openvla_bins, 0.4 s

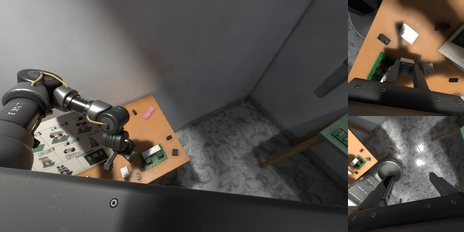R 381 -58 298, 0 55 84, 100 -7 4, 110. L -209 197 664, 0 55 83, -77 -53 35, 30. Camera 738, 0 -55 -83

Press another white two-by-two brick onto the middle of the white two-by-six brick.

128 128 128 128 128 128 255 180 109 140 128 157 173 1
